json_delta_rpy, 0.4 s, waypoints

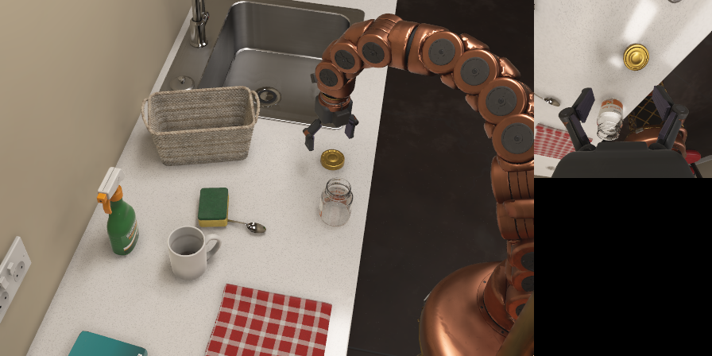R 575 120 111, 0 0 -100, -17 -98 0, 91. Camera -269 870 1263, 54 -37 -76, -55 -84 2

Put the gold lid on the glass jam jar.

{"arm": {"position": {"x": 20.9, "y": -34.7, "z": -76.4}, "grip": 0.82}}
